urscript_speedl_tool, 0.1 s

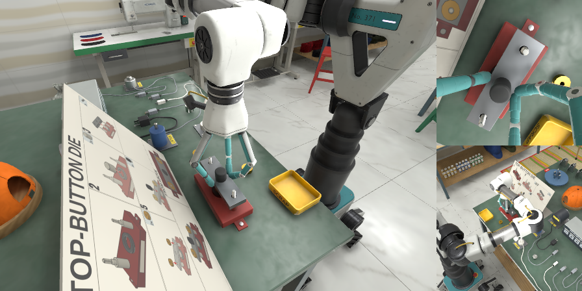R 8 381 333, 0 100 0, 89 0 46, 27, tips 0 -34 198, 5 12 194, -4 12 194. Base. Camera 444, -1 65 76, 100 2 0

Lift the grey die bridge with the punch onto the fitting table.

speedl(in_tool([0.000, 0.000, 0.000, 0.00, 0.00, 0.00]), a=5)
rq_move(204)
set_thumb([0.000, 0.000, 0.000])
set_index([0.000, 0.000, 0.000])
set_middle([0.000, 0.000, 0.000])
set_base([0.000, 0.000, 0.00])
